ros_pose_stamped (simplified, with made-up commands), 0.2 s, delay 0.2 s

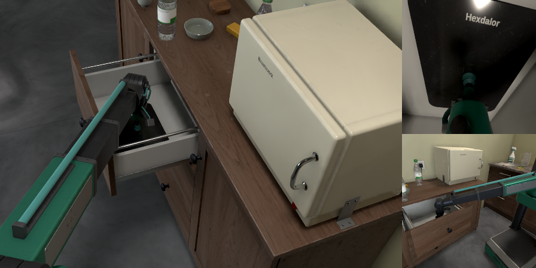R 764 -328 594, 0 0 -100, -55 84 0, 0. Camera -373 -189 1794, 65 -21 -73, -24 -97 7
pose: {position: {x: 0.7640, y: -0.3284, z: 0.5945}, orientation: {x: 0.286, y: -0.958, z: 0.000, w: 0.001}}
gripper: {position: 0.0000}

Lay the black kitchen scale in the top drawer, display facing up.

pose: {position: {x: 0.7640, y: -0.3284, z: 0.5984}, orientation: {x: 0.286, y: -0.958, z: 0.001, w: 0.001}}
gripper: {position: 0.0400}
